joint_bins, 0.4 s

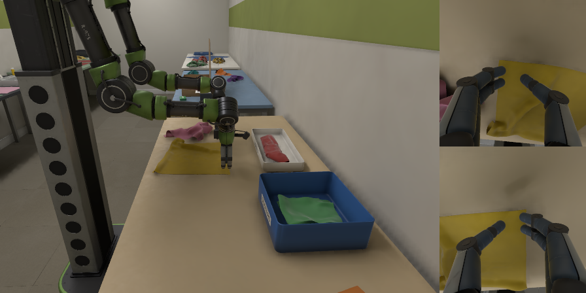R joints -3 8 77 40 -82 91, 513 -127 38, 0 0 -100, -5 -100 0, 24, tips 0 -21 146, 12 19 147, -12 20 147. L joints -3 6 80 40 -80 95, 505 129 38, 0 0 -100, 13 -99 0, 24, tips 0 21 146, 12 -20 147, -12 -20 147. Torso joints 732. Base. Camera 442 -1074 524, 5 91 -40, 100 -5 0

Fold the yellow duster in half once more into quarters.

128 129 119 129 134 122 49 128 128 128 128 128 128 128 128 128 128 130 117 129 135 122 50 128 128 128 128 128 128 128 128 128 128 128 128 128
